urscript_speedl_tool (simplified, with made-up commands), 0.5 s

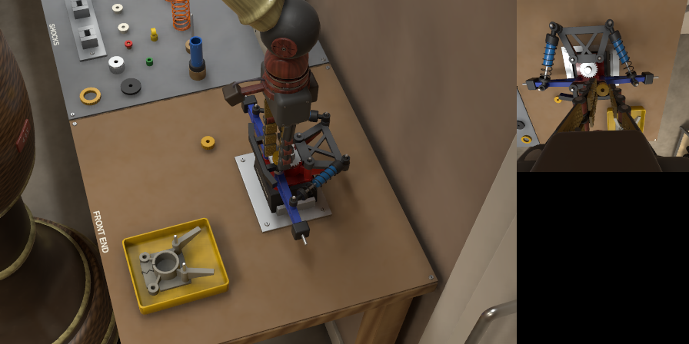R 61 1042 777, 0 100 -1, 30 -1 -95, 22. Camera 1191, 2 82 58, 100 -2 0

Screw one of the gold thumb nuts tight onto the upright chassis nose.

speedl(in_tool([0.000, -0.001, 0.002, 0.01, -0.01, 2.11]), a=5)
rq_move(230)
